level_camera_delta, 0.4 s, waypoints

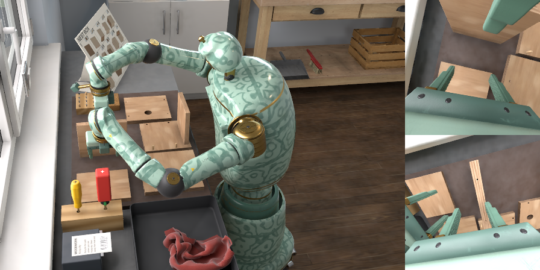R -299 1020 1438, -1 100 3, -21 -3 98, 56. L -280 1088 1334, -9 93 36, 97 0 22, 80. Base. Camera 1215, 3 59 80, 100 -6 0

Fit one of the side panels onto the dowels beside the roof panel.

R500500509 L504493498499497500500 B500500500
